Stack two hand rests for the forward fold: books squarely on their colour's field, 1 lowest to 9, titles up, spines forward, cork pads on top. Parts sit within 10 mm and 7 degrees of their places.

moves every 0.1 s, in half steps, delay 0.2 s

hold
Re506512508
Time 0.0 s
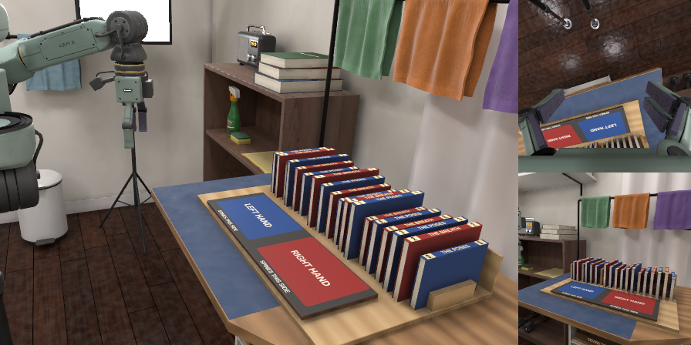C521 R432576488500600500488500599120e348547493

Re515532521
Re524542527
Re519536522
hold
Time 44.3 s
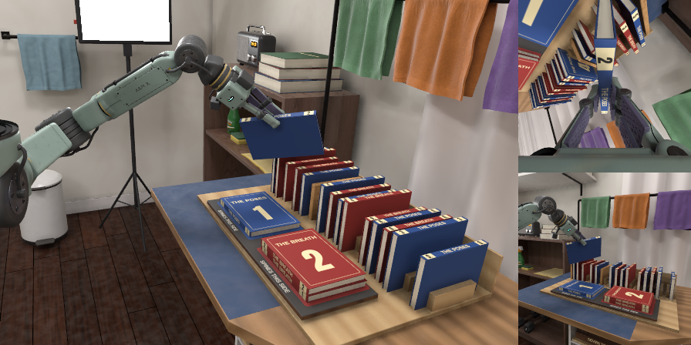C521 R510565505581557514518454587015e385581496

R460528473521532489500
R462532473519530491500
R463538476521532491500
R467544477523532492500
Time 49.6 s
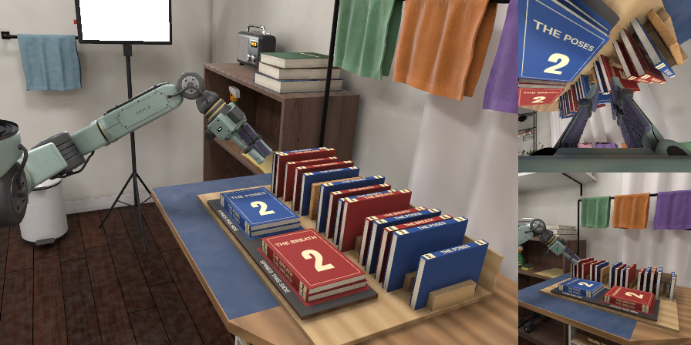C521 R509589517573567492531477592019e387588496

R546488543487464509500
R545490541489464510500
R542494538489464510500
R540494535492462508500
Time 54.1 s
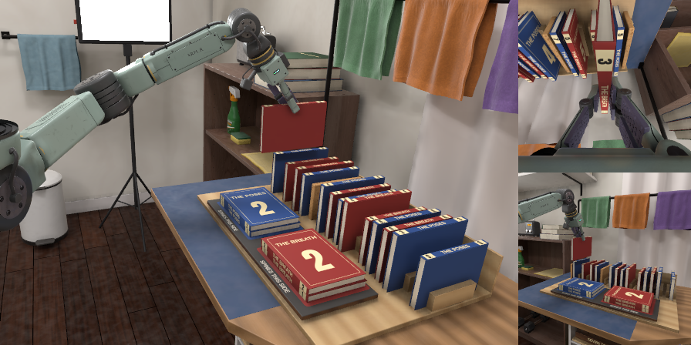C521 R525560528556578526466494594015e413553492

R500504430520530493500e460524512
R500508428520530493500e462526511
R499512427520532493500e471524509
R500512430520530495500
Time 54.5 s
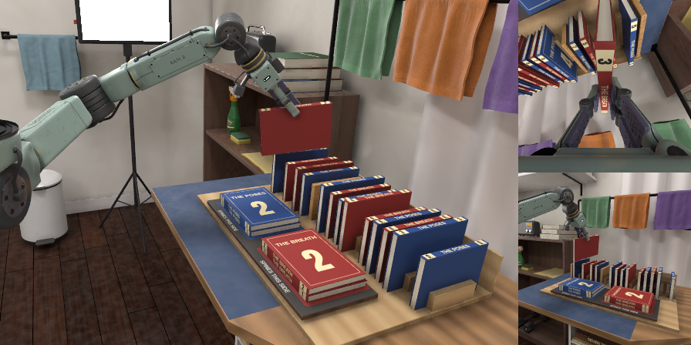C521 R524560513566571525486479597015e404558495

R500512430520530495500
R498512431519528492500
R495512433519526492500e478524505
R493510434519526492500e474518504
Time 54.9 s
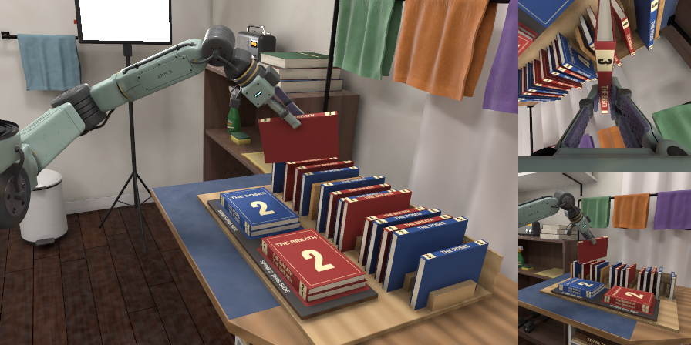C521 R524563498574564519506465593015e398564496

R493510432519528492500
R492512430519530491500
R491514431520528489500
R490516427518530488500e481530501
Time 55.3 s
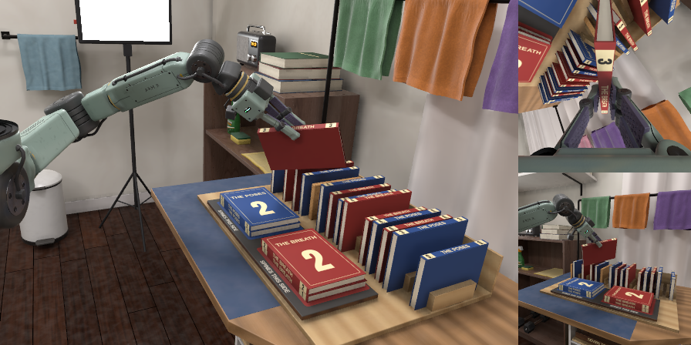C521 R523566483581557513521451584015e394569497

R488518427518530488500
R489524425520530489500
R491530423521530491500
R494540422520532493500
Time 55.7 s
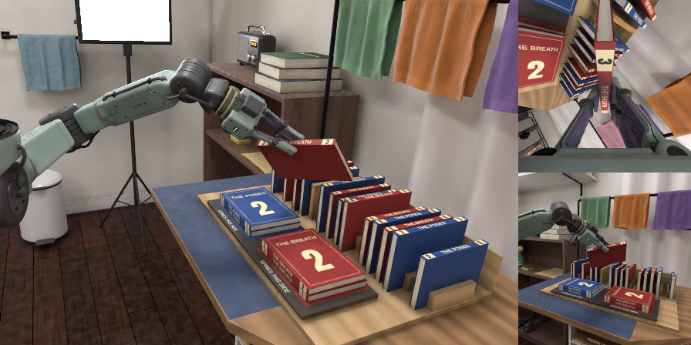C521 R521570467587549502534437570015e390576497

R495548424520530493500e496530499
R498556423524530494500
R502558430524530494500
R505558435524528496500
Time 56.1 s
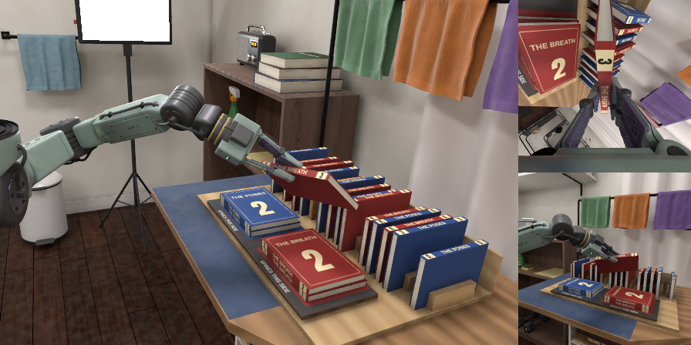C521 R520580450589545490544425549015e390583497

R505556443522526495500
R502542459518520496500
R501530471513516497500
R502522486
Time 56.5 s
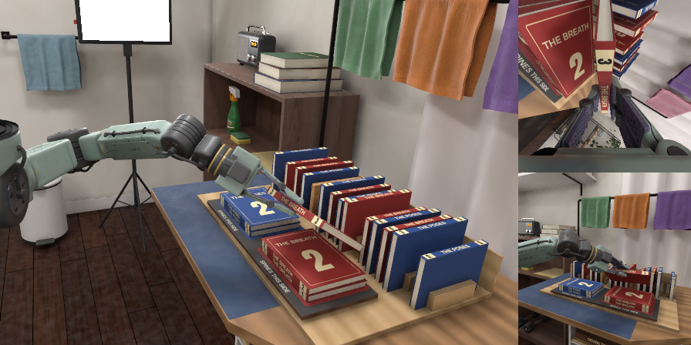C521 R521592438587545480549417528015e393588496

R501518496
hold
R499502502501500498500
hold
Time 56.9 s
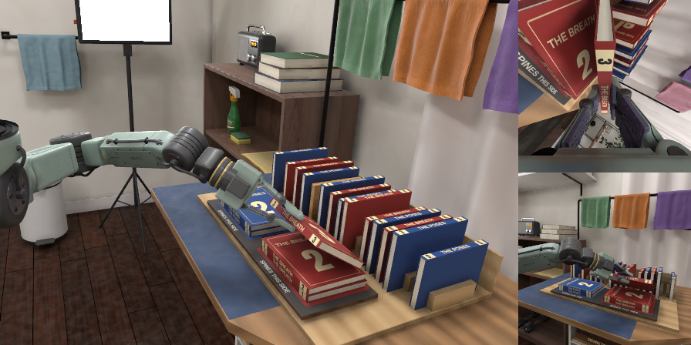C521 R521596436586545478550417524015e394590496

hold
R500512500
R499524502500500500518
R499518502e494508498
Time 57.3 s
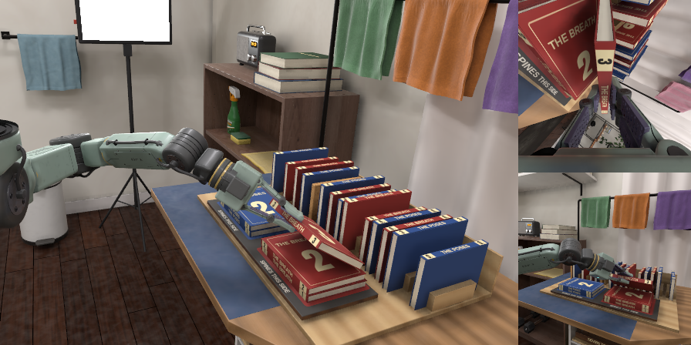C521 R522597436587545478549416523015e393591496

Re498500499
hold
R501500498
hold
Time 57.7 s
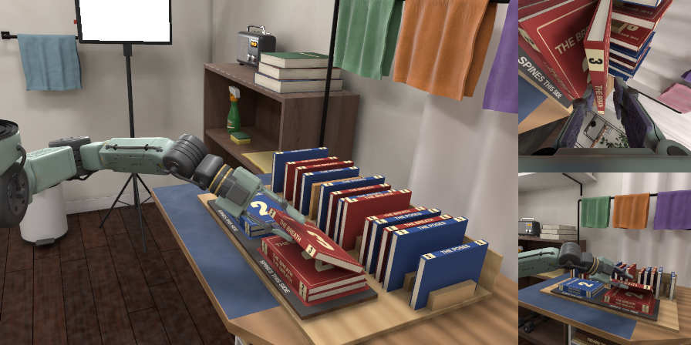C521 R521599437587545478549416523033e393592496

R500502500
R494514498497500505500
R487528494496500509500
R482538491494500513500
R480542491494500513500
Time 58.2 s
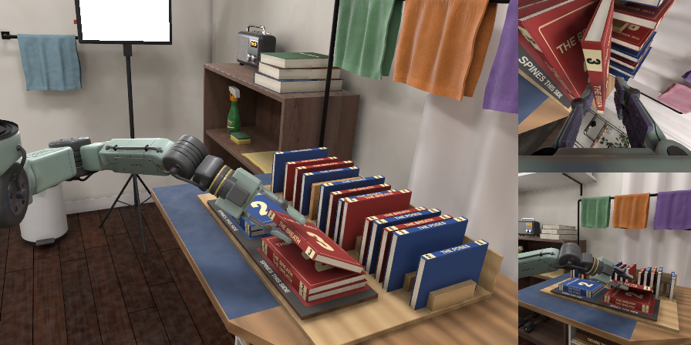C521 R521601436586547477551418525033e392593495

R476532489496500507500
R474520487
R480512482
R491506481
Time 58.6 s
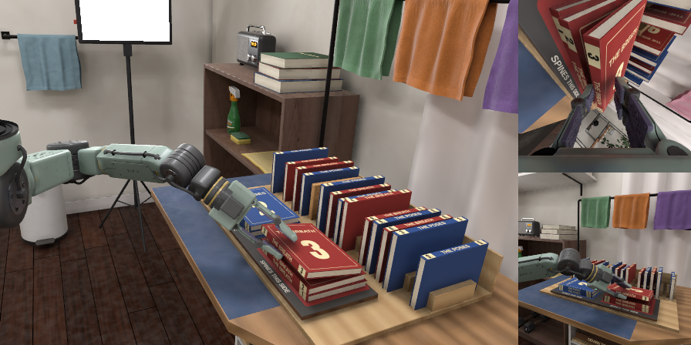C521 R516609434582551476557422527033e389595495

R512500493
R529494508e526482505
R517488507
R498482499499498502500
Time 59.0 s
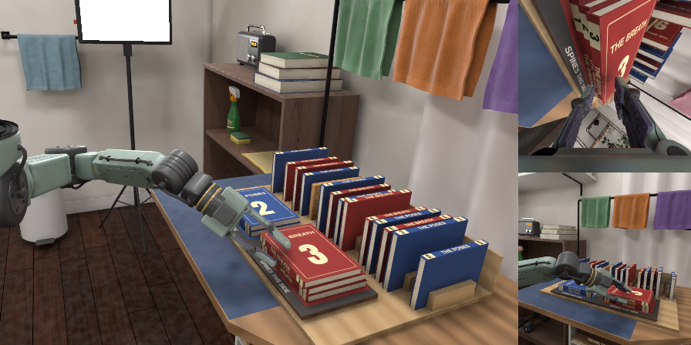C521 R516610432582551476557422527033e392595495

R499474496495492505500
R511468499489486510500
R524462502484480512500
R534460503480476513486
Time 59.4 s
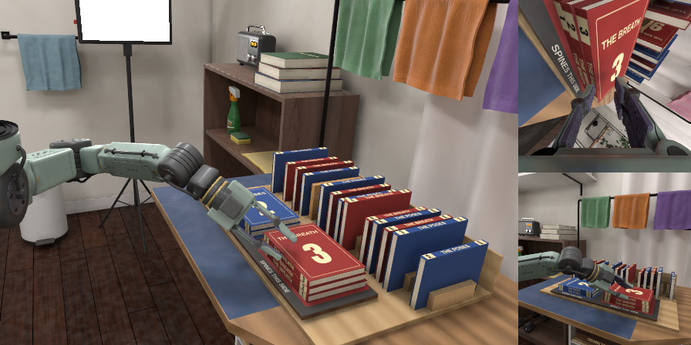C521 R518605432582553478558425532033e396591496

R543458503480472511500
R549460503481468509500
R553460504481466508500
R555464502481466508500e574466484
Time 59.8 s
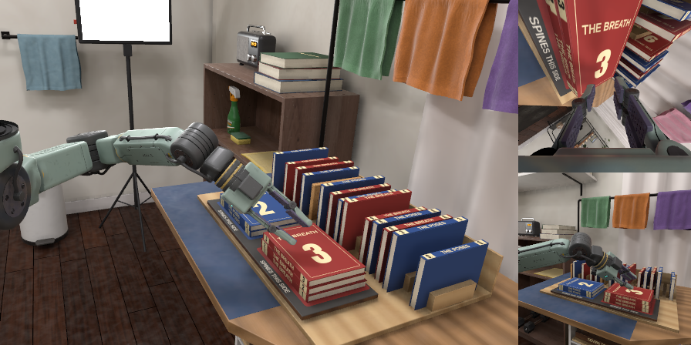C521 R526597433580558485556436553025e410586495

R555470502482466506500e571468482
R556472500482466506500e573468476
R554478500484466506500
R554478498484466504500
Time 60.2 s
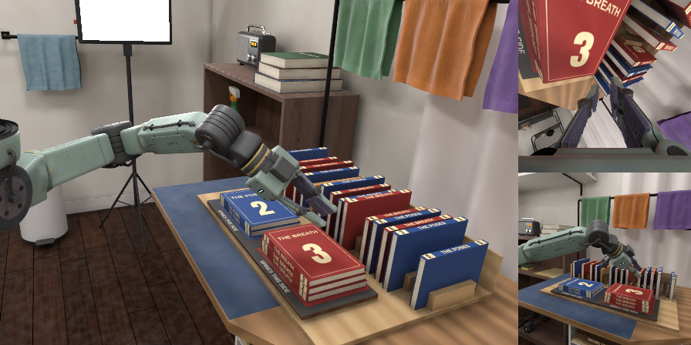C521 R537590433579561497543448574019e426579491

R554486498482466504500
R554488500482466506500
R554490500482466506500
R554492498482466506500e558478460
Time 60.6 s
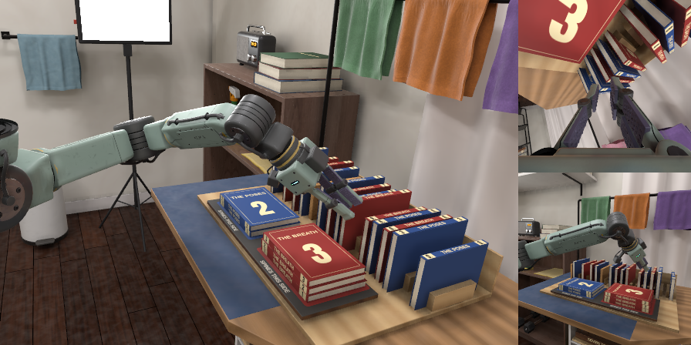C521 R549585433575565508525461589019e441574484

R554496498482466506500
R554498500482466506500
R554500498482466506500
R554500498482468506500
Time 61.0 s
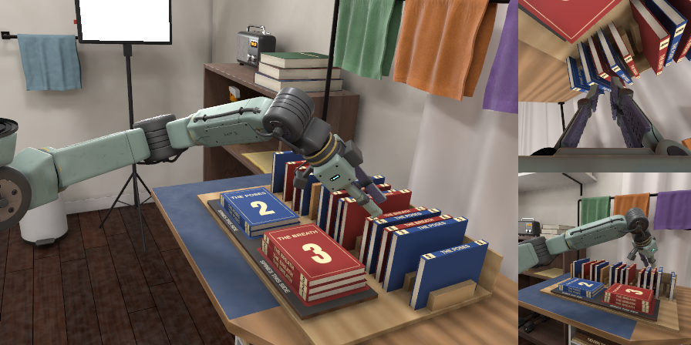C521 R561584433569571517502475597019e454571474

R552502497480468505500
R550504499480466505500
R546504500482466504500
R537504500484468504500e532484449
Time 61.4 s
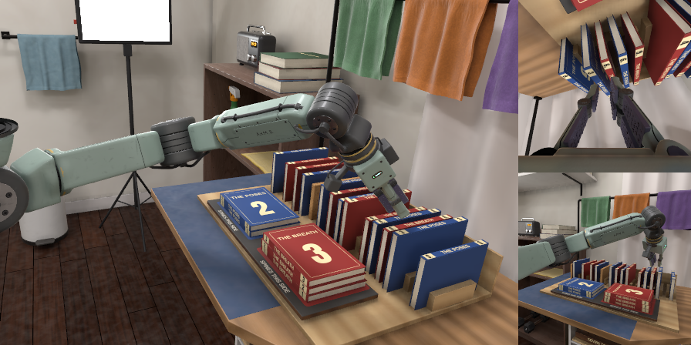C521 R573585433560577522479489597019e465569462

R529504499487474503500
R521502499489482501500
R512504501
R508508502
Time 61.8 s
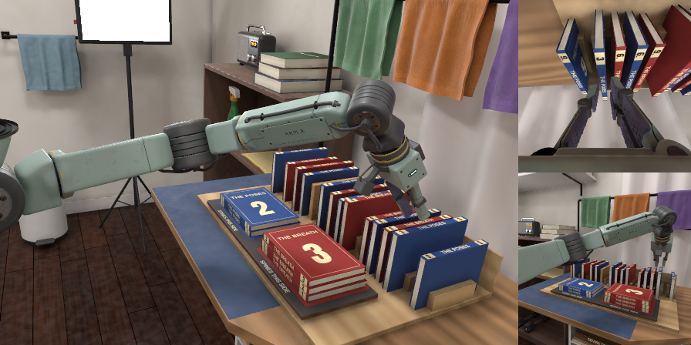C521 R581586432552582525459499591019e472566452

R504508501
R502504501500500500500
hold
hold
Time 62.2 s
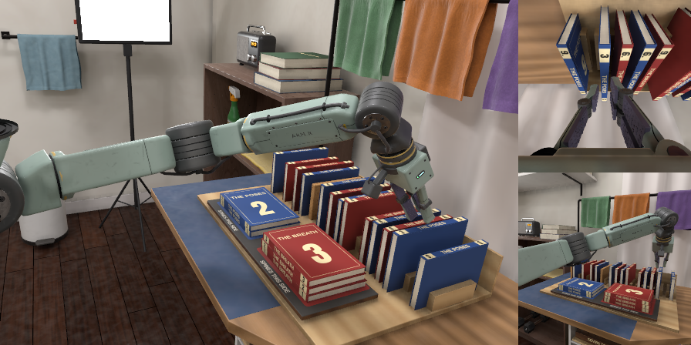C521 R582587433552582525457500590019e472567451

R505508503
R515520506
R524538511
R529548514
R524540512
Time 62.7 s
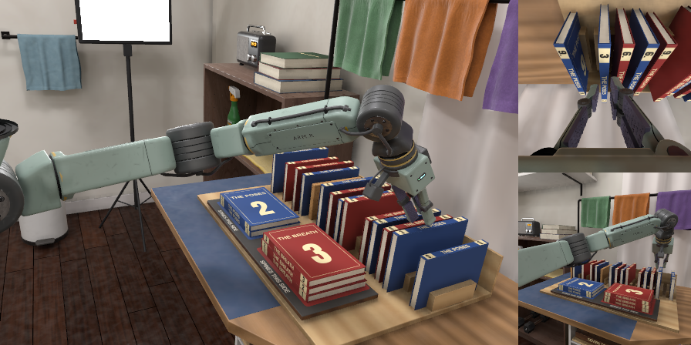C521 R584590434551582525457500590019e473569450

R515522506
R505510503
hold
hold
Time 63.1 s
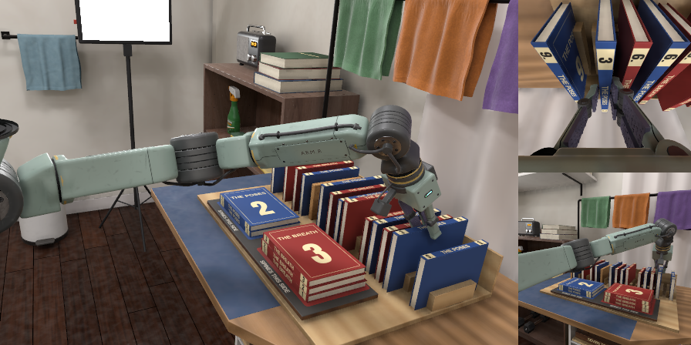C521 R589597436551582525457500590019e474571448

R499498502500500500488
hold
hold
hold
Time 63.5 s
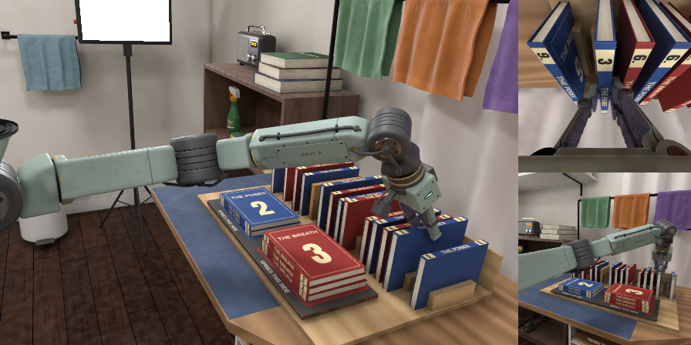C521 R588597436551582525457500590016e474571448

hold
hold
R500498500
R501488498
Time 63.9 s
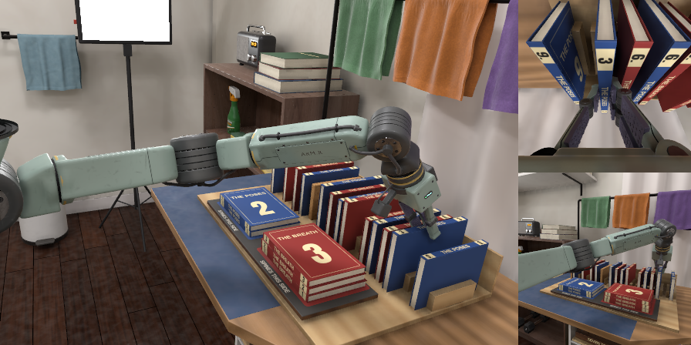C521 R588597436551582525457500590015e474571448

R501472498
R495448497e499466496
R487430494
R480414491
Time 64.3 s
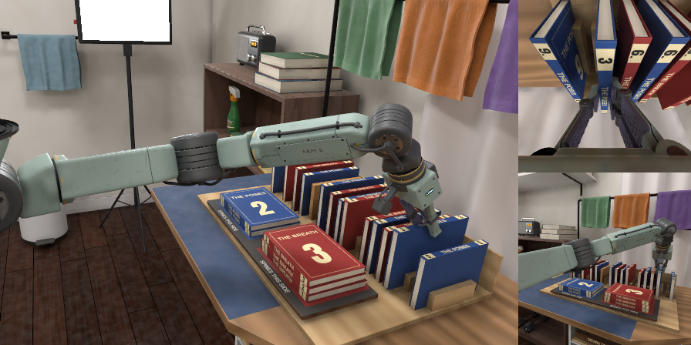C521 R589594436551582525457500590015e474568447

R471406484
R460402479
R451408481502500499500e482454512
R446424492507506498500e473464530
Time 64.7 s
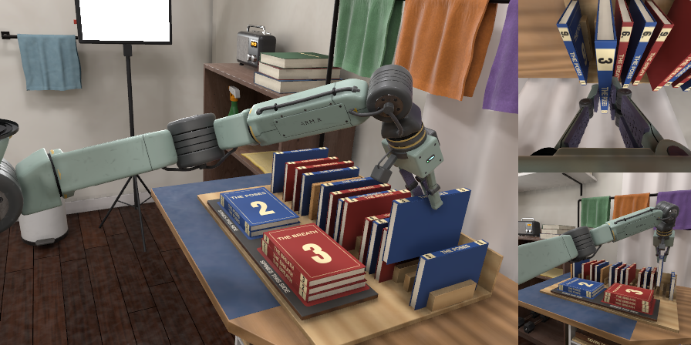C521 R583575433551582525457500590015e473559447

R446446509511514497500e467482547
R448468524514522495500e455500567
R445482535518526494500e449508575
R445496543520530493500e441518582
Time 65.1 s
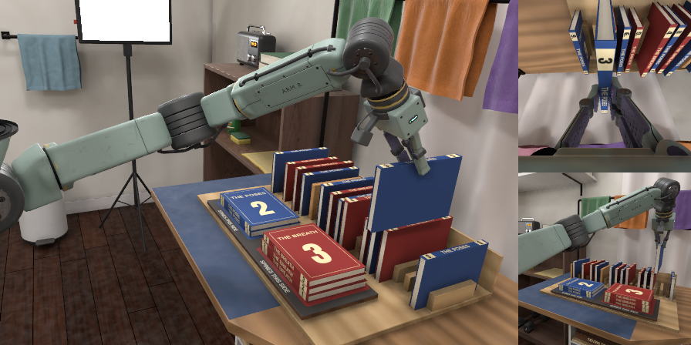C521 R572561432555579526463495593015e466554457

R444504547522532494500e435522580
R443510551522530494500e430532579
R443514553522530494500e425534573
R443514551520530493500e422536566
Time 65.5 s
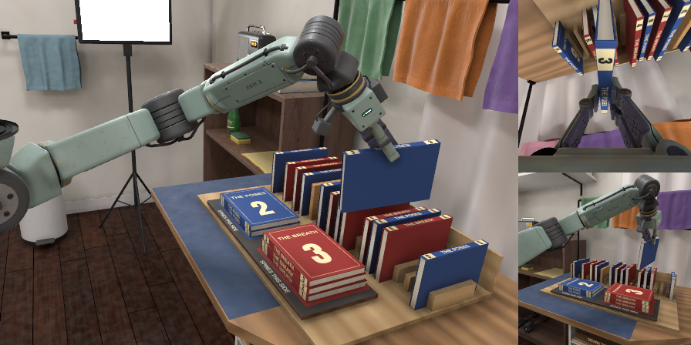C521 R560560442565572524484482597015e452559474

R441516551520530493500e418536561
R442514547520528495500e418536553
R443514545520526495500e417540546
R441512542520526493500e415538540
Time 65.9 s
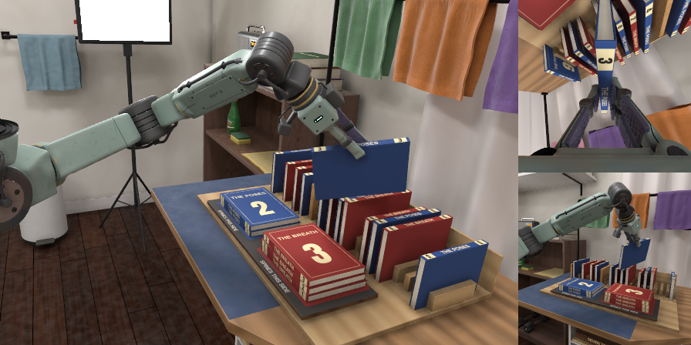C521 R547563452574564520504467594015e434567487

R439512542519526492500
R437514541519528492500
R437514541519528492500
R435518543519528491500
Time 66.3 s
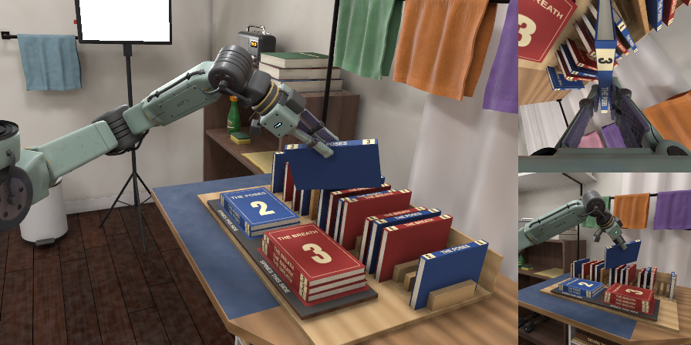C521 R534566462580558514519453586015e415577494

R433520540519528491500e401562507
R432526544521530489500e397566498
R432532546521532489500e400570488
R433540549521530491500e412574479
